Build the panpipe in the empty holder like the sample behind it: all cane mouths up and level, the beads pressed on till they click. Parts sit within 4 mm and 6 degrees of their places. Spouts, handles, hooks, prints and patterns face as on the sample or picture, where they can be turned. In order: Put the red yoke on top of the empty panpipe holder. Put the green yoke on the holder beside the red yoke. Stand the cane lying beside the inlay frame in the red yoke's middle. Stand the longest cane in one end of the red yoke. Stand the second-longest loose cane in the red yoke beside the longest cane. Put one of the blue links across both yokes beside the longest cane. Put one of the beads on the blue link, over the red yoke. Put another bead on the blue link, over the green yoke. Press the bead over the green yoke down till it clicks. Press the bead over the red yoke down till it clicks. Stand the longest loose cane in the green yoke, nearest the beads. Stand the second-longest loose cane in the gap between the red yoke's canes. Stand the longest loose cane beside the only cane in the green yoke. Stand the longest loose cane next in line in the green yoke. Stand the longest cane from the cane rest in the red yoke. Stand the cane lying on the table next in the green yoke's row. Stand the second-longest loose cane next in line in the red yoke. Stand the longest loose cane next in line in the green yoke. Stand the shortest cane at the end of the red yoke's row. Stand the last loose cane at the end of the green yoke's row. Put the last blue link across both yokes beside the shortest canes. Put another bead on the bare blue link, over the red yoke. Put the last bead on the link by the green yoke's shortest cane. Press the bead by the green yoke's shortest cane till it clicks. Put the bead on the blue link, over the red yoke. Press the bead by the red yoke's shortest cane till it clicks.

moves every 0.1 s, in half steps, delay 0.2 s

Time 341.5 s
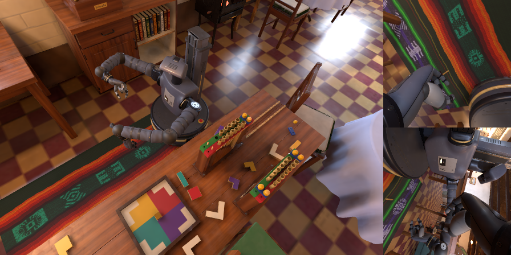C558 R402781483527544414596498529014t515527624i515567625m506543574r490540566l479539560e378785585 L428825419560564547534426557015t515475624i515432626m506457574r490460566l478461560e485771398

L512542484517536497500
L511542485517534497500
L512542484516534499500
L514542484516536499500
L514544484518536499500
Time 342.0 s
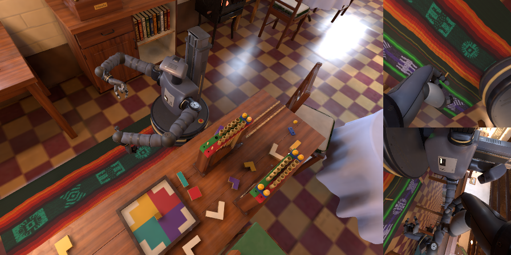C558 R402781483527544414596498529014t515527624i515567625m506543574r490540566l479539560e378785585 L431835415576556534546417532015t515475624i515432626m506457574r490460566l478461560e484779397

L514544484519534498500e504514495
L514544484518534499500
L514544484518534499500
L515544483518534499500
L515544483518534499500
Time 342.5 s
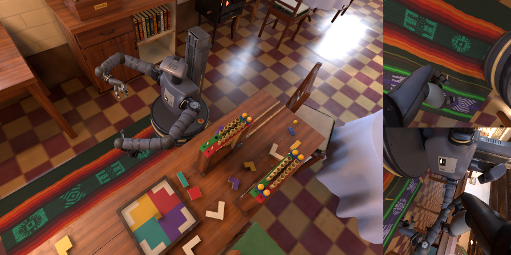C558 R402781483527544414596498529014t515527624i515567625m506543574r490540566l479539560e378785585 L436845410585551516551414502015t515475624i515432626m506457574r490460566l478461560e483786396

L516544485520534500500
L517546483520534500500
L517546483520534500500
L516546485520534500500
L516546485520534500500
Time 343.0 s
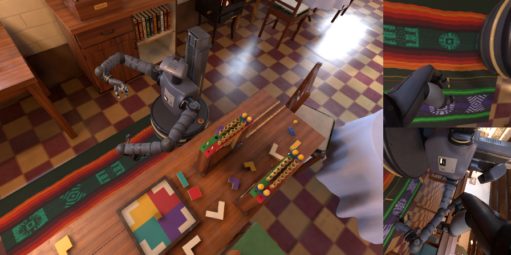C558 R402781483527544414596498529014t515527624i515567625m506543574r490540566l479539560e378785585 L440856405587549497546416472015t515475624i515432626m506457574r490460566l478461560e484794395

L516546485520534500500
L516546485522534501500e508512497
L518546486522534501500
L518546486521532503500
L518548486521532503500
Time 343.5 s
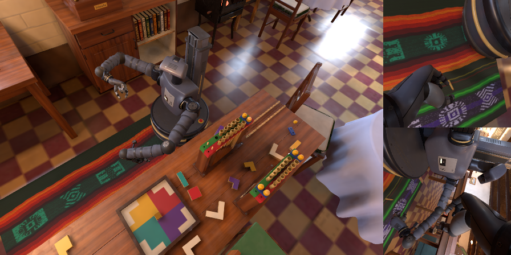C558 R402781483527544414596498529014t515527624i515567625m506543574r490540566l479539560e378785585 L445868401583552480533424444015t515475624i515432626m506457574r490460566l478461560e484801396

L518548486522532501500
L518548489522534501500
L518546489523532502500
L518546489523532502500
L518548491522532504500
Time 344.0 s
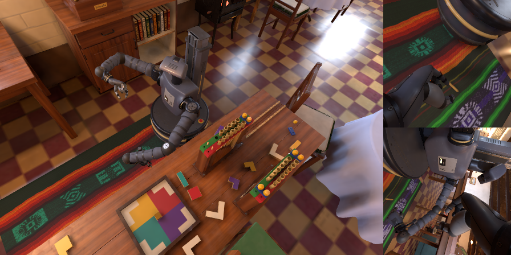C558 R402781483527544414596498529014t515527624i515567625m506543574r490540566l479539560e378786585 L450880397574558466514438423015t515475624i515432626m506457574r490460566l478461560e485809396

L519548491522532504500
L519546491523532502500e510510498
L519548493523532502500e509508500
L520548494522530504500
L523548493523530502500
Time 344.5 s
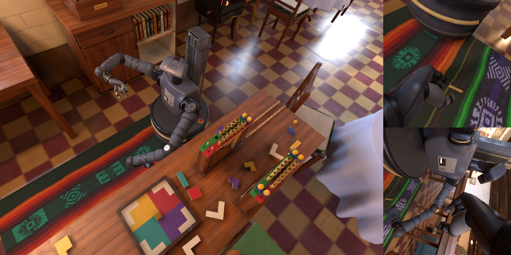C558 R402781483527544414596498529014t515527624i515567625m506543574r490540566l479539560e378786585 L455892394562568460490456411015t515475624i515432626m506457574r490460566l478461560e486815397

L520546494525530503500
L519546498525530503500
L521546497524530505500
L523546498524530505500
L522544499525530503500
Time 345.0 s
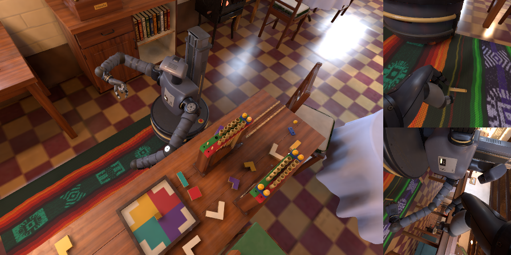C558 R402781483527544414596498529014t515527624i515567625m506543574r490540566l479539560e378785585 L460904393548578461466475409015t515475624i515432626m506457574r490460566l478461560e488821399

L522544501525530503500
L520542500523528502500
L518538499521524503500
L513528501517518501500
L507520499511510501500
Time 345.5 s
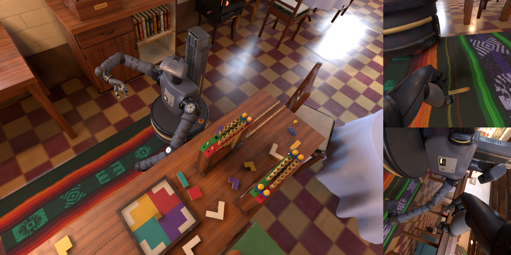C558 R402781483527544414596498529014t515527624i515567625m506543574r490540566l479539560e378785585 L466915393536588468442494419015t515475624i515432626m506457574r490460566l478461560e490827400

hold
L500506500502502501500
hold
hold
hold
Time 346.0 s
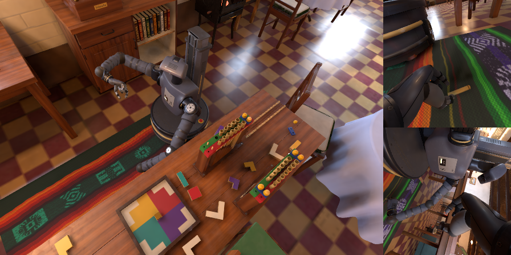C558 R402781483527544414596498529014t515527624i515567625m506543574r490540566l479539560e378785585 L468919394532591473435500424015t515475624i515432626m506457574r490460566l478461560e491830401

hold
hold
L501506498
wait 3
L498510499
L499520502
L499534502e492506507
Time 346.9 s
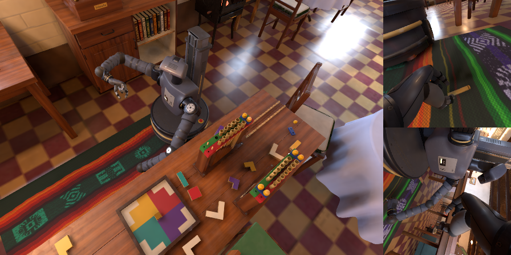C558 R402781483527544414596498529014t515527624i515567625m506543574r490540566l479539560e378785585 L468919394532591472435500424015t515475624i515432626m506457574r490460566l478461560e491830401

L500544500t500496500i500506500
L500546500t500495500i500507500
L498542499t500495500i501508500
L498530499t500495500i501508500
L498518499t500495500i501507500
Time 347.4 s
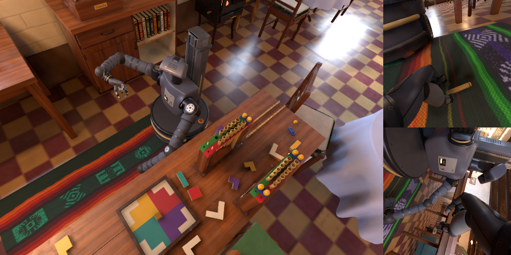C558 R402781483527544414596498529014t515527624i515567625m506543574r490540566l479539560e378785585 L468927394532591473435500424010t515471624i515436626m506457574r490460566l478461560e488835406

L501514498500500500500t500495500i501508499
Lt500499500
Lt500495498i501510497m500500499r500500499l501500499
Lt500491497i502513495m500500497r500500497l501500497
Lt500487496i502515494
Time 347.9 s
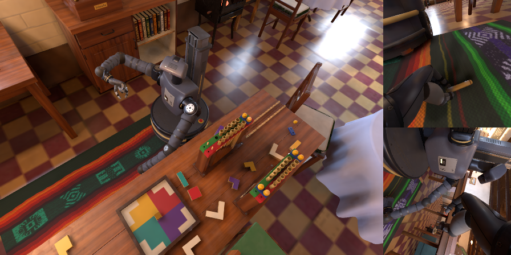C558 R402781483527544414596498529014t515527624i515567625m506543574r490540566l479539560e378785585 L468930394532591472435500424003t516467625i516442627m506457574r490460566l478461560e486837408

Lt500488496i502513495m500500497r500500497l501500497
L501512498m500500497r500500497
L501506498m500500497r500500497l500500498
L501496498
L498476499498498499500m500500497r500500497l500500498
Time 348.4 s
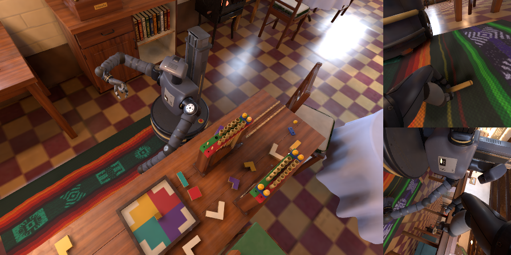C558 R402781483527544414596498529014t515527624i515567625m506543574r490540566l479539560e378785585 L468930394532591472435500424002t516467624i516444626m506456570r490460562l479461556e486837408

L493454501494498499500t501491498i501509497m500500497l500499498
L484438501488496501500t501494498i501506498m500500497r500499498
L478432505481492502500m500499499r500498500e518436457
L470428508472486503500
L467428509468484503500t501493499m500500501l500500501
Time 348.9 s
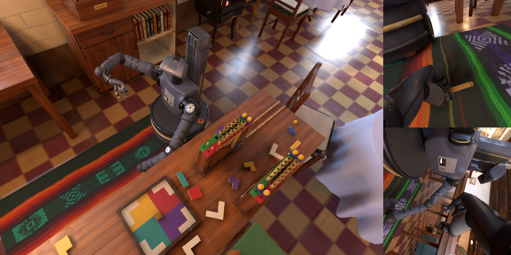C558 R402781483527544414596498529014t515527624i515567625m506543574r490540566l479539560e378785585 L467921394532589469436496423002t515468624i516444626m506456566r490460558l479460553e490830402

L464430510465484504500
L466434511465484504500
L465436513466482506500
L465436513465482508500e490446489
L466438511465482508500
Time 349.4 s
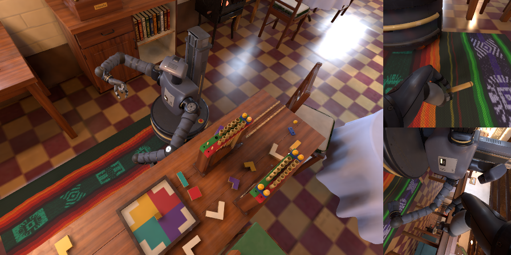C558 R402781483527544414596498529014t515527624i515567625m506543574r490540566l479539560e378785585 L458901396534579448447471420003t515468625i516444626m506456566r490458559l478460554e490817396

L466438511467482509500
L469440510468482512500
L467440509468482512500
L467442509468480512500
L467440509467480513500
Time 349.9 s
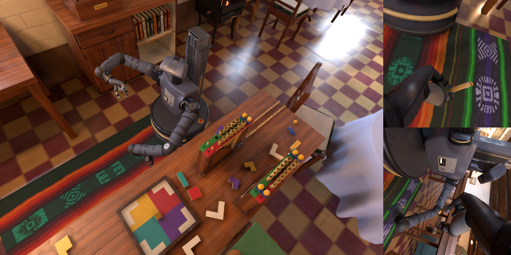C558 R402781483527544414596498529014t515527624i515567625m506543574r490540566l479539560e378785585 L450882399537563432464442427003t515468625i516444626m506456566r490458559l478459554e486806395

L469442510468482516500
L470442508470482517500
L470442508472482518500t502493498i501506498m500500501r499500501e485452504
L468442507472482518500
L468444507472482518500
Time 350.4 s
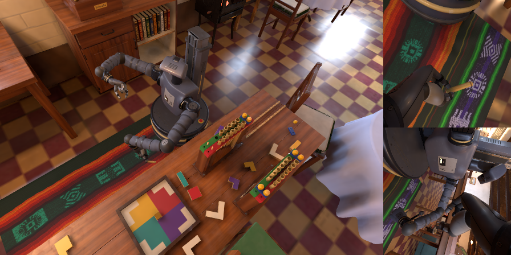C558 R402781483527544414596498529014t515527624i515567625m506543574r490540566l479539560e378785585 L442865401542548423486420442003t515468625i516444626m506456566r490458559l478459554e482797397

L470444508472482518500e482448514
L470442508473482520500e483434517
R498502499 L470442508472482522500e485440517
L471446506474482523500e491448515
L471446506476482524500e491442520
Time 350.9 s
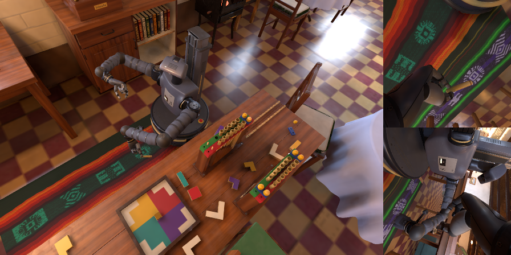C558 R402781483527544414596498529014t515527624i515567625m506543574r490540566l479539560e378785585 L434848403548536420510407465002t516467624i516443626m506456567r490458560l478459554e476785400

L471444506476484524500e491434524
L470444508476484524500e490440526
L471446506477484527500
L471444506477484527500
L471444506477484527500
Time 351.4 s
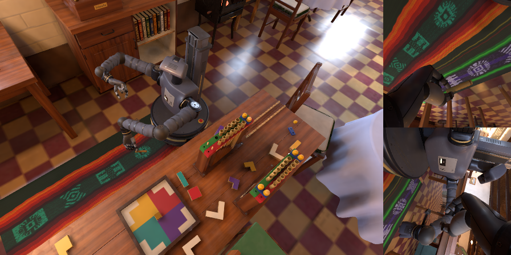C558 R402781483527544414596498529014t515527624i515567625m506543574r490540566l479539560e378785585 L427832406554529421535407490002t516467624i516443626m506456567r490458560l478459554e472772406

L471444506478484527500
L471446506478486529500
L471446506479486530500
L471446506479488530500e500458524
L473444505479488530500e502456525
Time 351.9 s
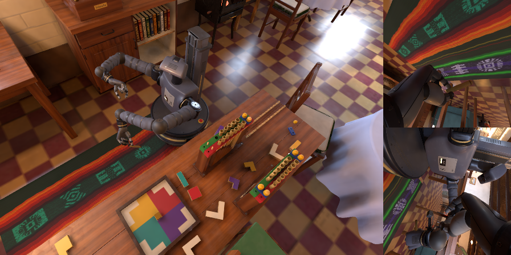C558 R402781483527544414596498529014t515527624i515567625m506543574r490540566l479539560e378785585 L420817408558527423558420515002t516467624i516443626m506456567r490458560l478459554e470764412

L473444505481488531500e502462523
L472446507483488532500e502466523
L472446507481488531500e502468523
L473446505480490533500e504466524
L473446505482492534500e505466522
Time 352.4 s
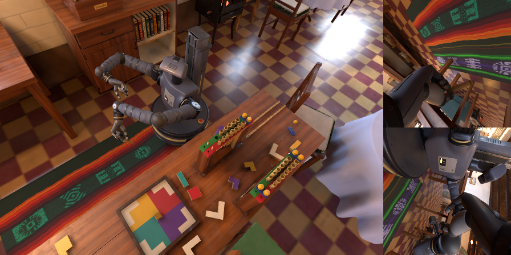C558 R402781483527544414596498529014t515527624i515567625m506543574r490540566l479539560e378786585 L413801410559531425575444535002t516467624i516443626m506456567r490458560l478459554e469756418

L473446505484492534500e504466524
L474446508484492534500
L475448506484492534500
L477450507486494531500
L478456505487496527500
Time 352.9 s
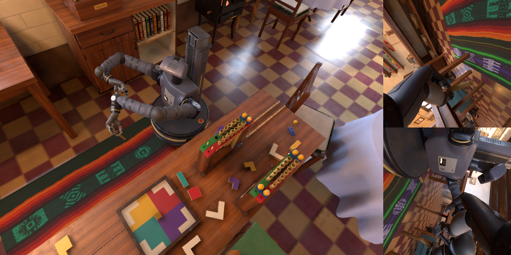C558 R402781483527544414596498529014t515527624i515567625m506543574r490540566l479539560e378785585 L406786412554538425584476549002t516467624i516443626m506456567r490458560l478459554e469749424

L483468503490496522500
L490482502493498515500
L496494500
hold
hold
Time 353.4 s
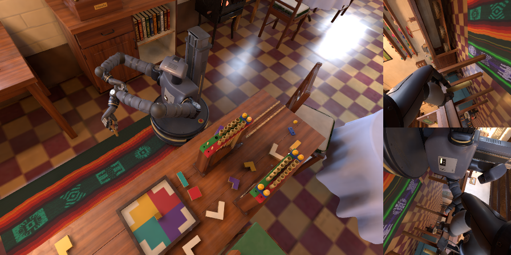C558 R402781483527544414596498529014t515527624i515567625m506543574r490540566l479539560e378785585 L401776413548542423585501553002t516467624i516443626m506456567r490458560l478459554e468746428

hold
L498502499
R498498499 L498498499
R498490499e502484505 L498490499e506474505
R499478497e502472505 L498480499e507462503
R501470498e503462508 L498470499e505456503
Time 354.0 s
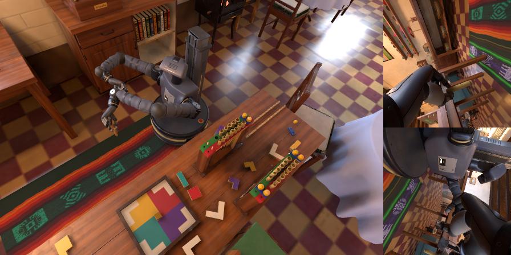C558 R402780483527544414596498529014t515527624i515567625m506543574r490540566l479539560e378785585 L401775413548542423585501553002t516467624i516443626m506456567r490458560l478459554e468746428

R498464499e503458508 L498466499e506452501
R498456499e504452506 L498456499e508446502
R498448499e503448504 L498448499e509444504
R499452497e502452505 L499454497e510448502
R498460499e502458505 L498460499e508450502
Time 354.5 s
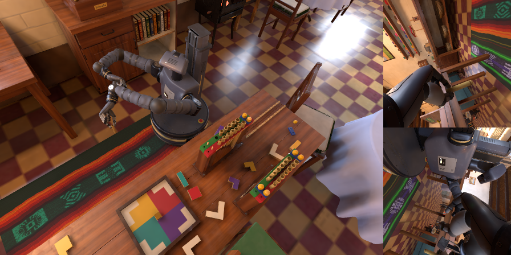C558 R402770483527544414596498529014t515527624i515567625m506543574r490540566l479539560e378776585 L401764413548542423585501553002t516467624i516443626m506456567r490458560l478459554e468736429

R498466499e503458508 L498466499e506450501
R498464499e505456509 L498464499e506450501
R498460499e503454508 L499462497e508450502
R498462499e503458508 L499462497e508450502
R499464497e503458508 L498464499e506450501
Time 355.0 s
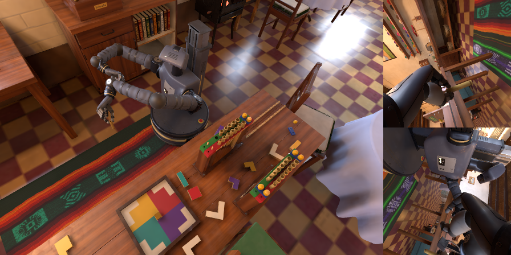C558 R402758483527544414596498529014t515527624i515567625m506543574r490540566l479539560e378765585 L401752413548542423585501553002t516467624i516443626m506456567r490458560l478459554e469725429

R499462497e503454508 L498462499e506448501
R498462499e503454508 L498462499e506448501
R498460499e503454508 L498460499e508448502
R498462499e503456508 L496462498e508450502
R499460497e503456508 L498462499e508450502
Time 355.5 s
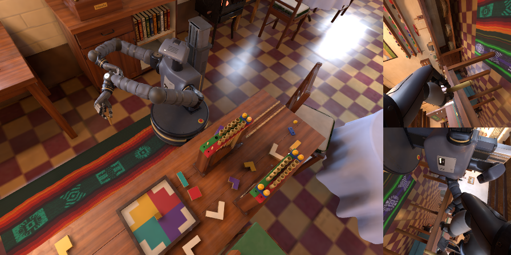C558 R402747483527544414596498529014t515527624i515567625m506543574r490540566l479539560e378754585 L401741413548542423585501553002t516467624i516443626m506456567r490458560l478459554e469714429

R498464499e503456508 L498464499e508450502
R498462499e505456509 L498462499e508450502
R498464499e504458511 L498464499e508450502
R499464497e503458508 L498464499e508450502
R499466497e503458508 L497466496e508450502
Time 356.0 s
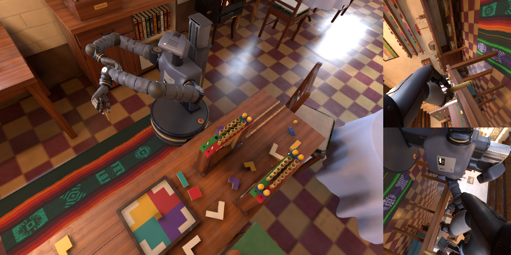C558 R402736483527544414596498529014t515527624i515567625m506543574r490540566l479539560e378743585 L401730413548542423585501553002t516467624i516443626m506456567r490458560l478459554e469703429

R498464499e505458509 L497464496e508450502
R498464499e504458511 L498464499e509452500
R498464499e504458511 L498466499e507452499
R496464498e504458511 L498466499e507450499
R496466498e504456511 L498466499e506448501
